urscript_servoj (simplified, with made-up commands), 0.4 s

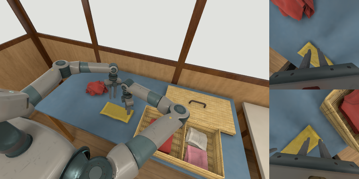R joints 81 32 -87 109 -93 91 -53, 537 -122 862, -9 0 -100, -77 -64 6, 38. L joints 88 16 -98 75 105 -90 -69, 617 58 860, -30 0 -95, 76 -60 -24, 28. Torso joints 668. Base. Camera 63 -366 1658, 64 26 -72, 38 -93 1
right: servoj([1.4146, 0.5667, -1.5270, 1.9086, -1.6289, 1.5923, -0.9228])
right: rq_move(179)
left: servoj([1.5293, 0.2814, -1.7057, 1.3102, 1.8270, -1.5763, -1.2071])
left: rq_move(200)
set_torso([0.668])
set_base([0.000, 0.000, 0.0000])

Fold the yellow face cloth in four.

right: servoj([1.4145, 0.5901, -1.5514, 2.0509, -1.7399, 1.5641, -1.0768])
right: rq_move(174)
left: servoj([1.5299, 0.2662, -1.6978, 1.3382, 1.7939, -1.5536, -1.4217])
left: rq_move(196)
set_base([0.000, 0.000, 0.0002])
